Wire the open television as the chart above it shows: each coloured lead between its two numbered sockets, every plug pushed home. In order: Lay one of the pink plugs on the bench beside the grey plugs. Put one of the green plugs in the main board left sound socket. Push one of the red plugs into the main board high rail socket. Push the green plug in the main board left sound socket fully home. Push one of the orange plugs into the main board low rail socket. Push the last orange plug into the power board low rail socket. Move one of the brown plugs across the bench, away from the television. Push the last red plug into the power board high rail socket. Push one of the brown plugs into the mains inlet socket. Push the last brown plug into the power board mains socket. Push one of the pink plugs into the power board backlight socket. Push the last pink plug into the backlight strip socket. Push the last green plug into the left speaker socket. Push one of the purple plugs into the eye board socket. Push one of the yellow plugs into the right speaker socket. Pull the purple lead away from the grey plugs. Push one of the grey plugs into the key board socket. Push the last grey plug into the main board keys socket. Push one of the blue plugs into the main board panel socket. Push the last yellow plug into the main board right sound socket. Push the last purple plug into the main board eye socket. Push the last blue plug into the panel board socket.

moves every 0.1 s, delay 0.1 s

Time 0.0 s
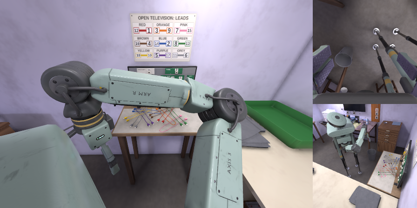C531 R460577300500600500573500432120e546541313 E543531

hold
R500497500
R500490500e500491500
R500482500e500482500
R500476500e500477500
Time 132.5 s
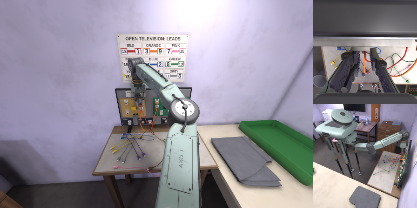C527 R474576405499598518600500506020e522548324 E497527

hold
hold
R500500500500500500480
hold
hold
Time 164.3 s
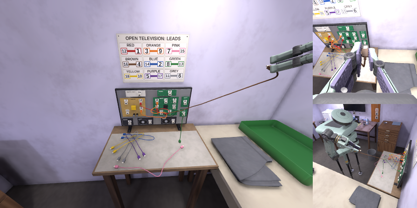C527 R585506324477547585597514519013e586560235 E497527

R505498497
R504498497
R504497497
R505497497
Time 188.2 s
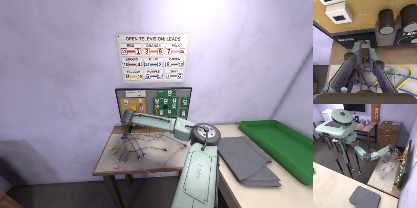C527 R451618405478569569597523508013e545573322 E497527

hold
R500501503
hold
hold
R500501500500500500500
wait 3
R500501500500500500510
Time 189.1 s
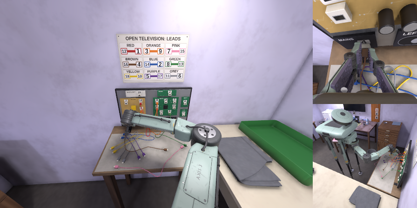C527 R451618405478569569597524508013e545573322 E497527

R500501500500500500509
hold
hold
R500499499
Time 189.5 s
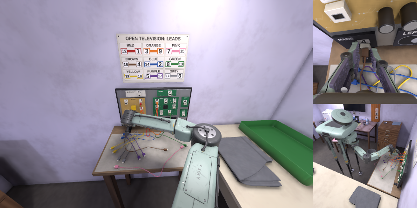C527 R451619405478569569597524508022e545573322 E497527

R501498495
R502497487
R503495475
R504494464500501500500e513492490
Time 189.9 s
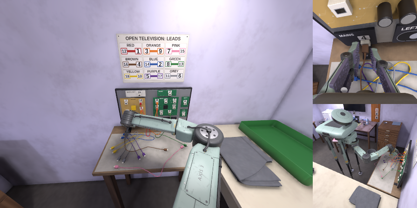C527 R452618401478568569597524508022e547573321 E497527

R505493455e516489487
R507491451500504500500e515487487
R513491451499511500500e508487491
R520491453498519500500e501483495
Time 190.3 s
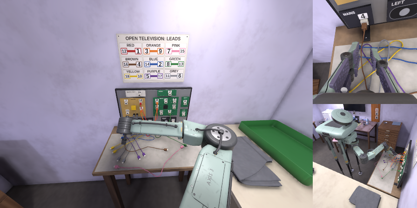C527 R454614382480568571597524504022e553569316 E497527

R528490456498528499500e492480501
R534490462497534499500e484479505
R539493467497538499500e482482507
R542498478497539500500e485487506
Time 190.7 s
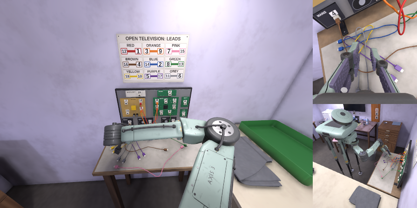C527 R467610365510570571590524464022e551562315 E497527

R546504489497540500500e488480501
R549508498497539500500e493483498
R552511503498540500500e499495499
R553513505498540500500e501494497
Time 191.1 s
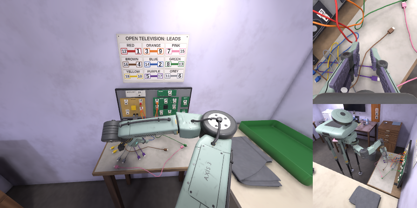C527 R486612360544573553557523421022e548555315 E497527

R553514507498538501500e502495496
R549514507499535501500e506502497
R539518505499529501500e504503499
R527519503499520501500e500497499
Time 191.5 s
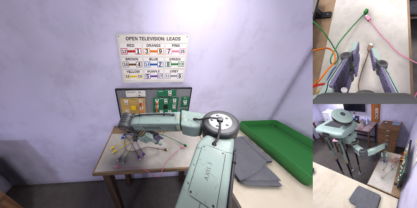C527 R507618363563574522508521403022e549555314 E497527

R513515501500510500500e498497500
R505510500
hold
R500501501
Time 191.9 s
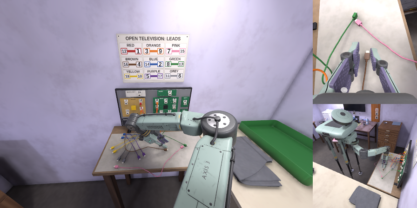C527 R513624364565575513495521402022e549555314 E497527

hold
hold
R500507501500504501500
R499514502500508501500
R499520503499510500500
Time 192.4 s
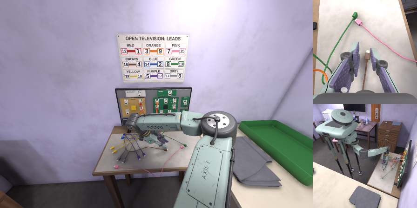C527 R513625364565575512493521403022e549556315 E497527

R499521503499509500500e490506509
R500517501500506500500e491498505
R501510500e494495502
R501505499e499497500
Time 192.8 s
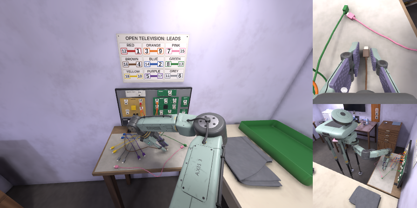C527 R512633365566575503481520404022e545559318 E497527

R500502500e501498499
Re501499499
hold
hold
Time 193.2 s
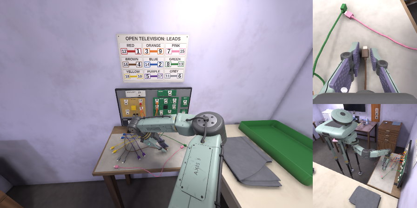C527 R513634365566575503481521404022e544558318 E497527

R500500500500500500478
hold
hold
hold
R500501500
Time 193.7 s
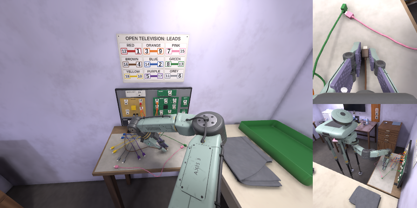C527 R513634365566575503481521404014e544558318 E497527

hold
R500500500
R499493500
R498485501
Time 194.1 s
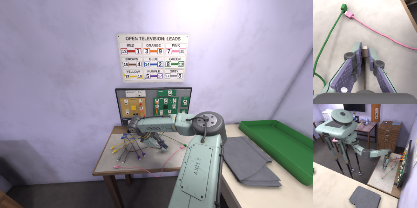C527 R513634365566575503481521404013e544558318 E497527

R498481501
R498482500
R499489500
hold
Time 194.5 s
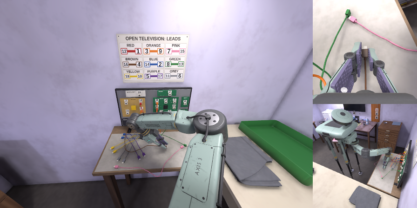C527 R512628365566575503481521404013e544555317 E497527

hold
hold
R499493499500494500500
R497484497500488500500e505484490
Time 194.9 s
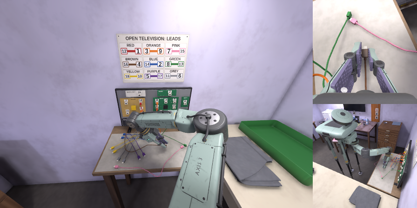C527 R512626365566575503481520404013e544555317 E497527

R488476490500481500500e506476485
R478473482500475500500e505475483
R467475476500472500500e501477486
R459478475499472500500e498492496
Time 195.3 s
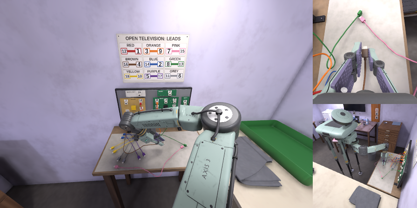C527 R505616360562575524512521403013e546546312 E497527

R454480484499473499500e495504506
R450479493500473500500e489503509
R448478501500473500500e484495508
R447477506500472500500e483495508
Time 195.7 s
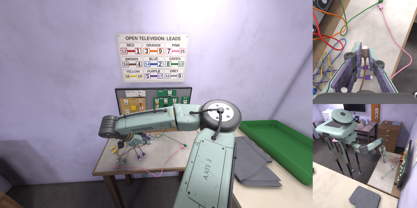C527 R485607354548575546549521415013e544544312 E497527

R448478510500472500500e487510513
R452480514501473500500e491514513
R457483523501473500500e495510508
R462485533501472500500e501510505
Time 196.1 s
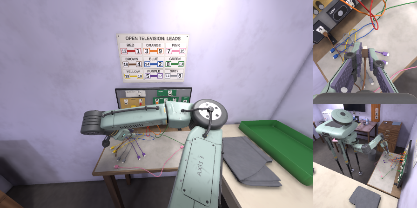C527 R464598359527574561578520441013e538546316 E497527

R474490542501472501500e512528507
R483494549501472501500e520535505
R492499550501474501500e521530500
R495500549501476501500e517525499
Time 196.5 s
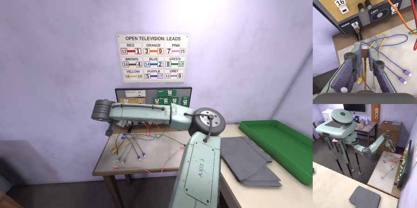C527 R453594377501574567595520477013e541555319 E497527

R494501545501482501500e508519502
R493501539501489501500e498512505
R495501528501495500500
R498501517
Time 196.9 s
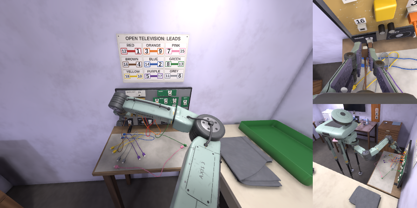C527 R450594394485574566598521499013e543562320 E497527

R500501507
hold
hold
hold
R500500502500499500500
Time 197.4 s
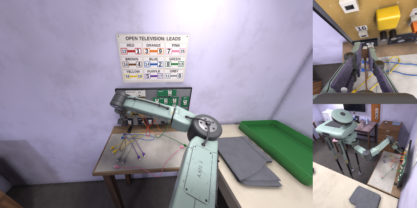C527 R450594397485573566598520499013e542563322 E497527

R500500504500498500500
R500500506500497501500
R500500506501497501500
R500500506501497500500
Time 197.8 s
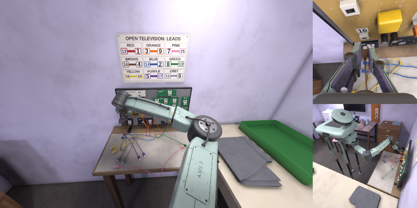C527 R450594399482573566598521503013e542564322 E497527

R499500506
R499500505500499500500
R499500505
R500500506
